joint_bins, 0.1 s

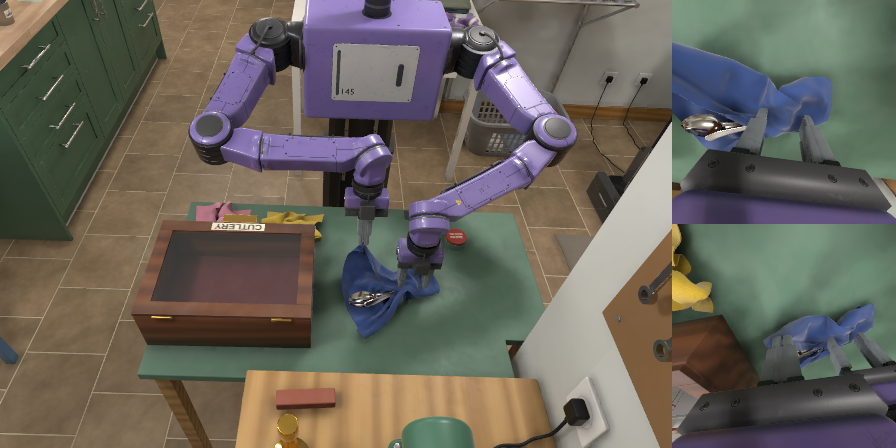R joints 72 27 93 114 -86 -110 123, 426 -17 102, 25 0 -97, 0 100 0, 2. L joints 75 32 87 93 -75 -95 90, 501 100 42, 0 0 -100, 1 100 0, 46. Torso joints 832. Base. Camera 1150 -117 931, -68 3 -73, 0 100 4

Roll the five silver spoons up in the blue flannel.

128 128 128 128 128 128 128 0 128 128 128 128 128 128 128 119 128 128 128 128
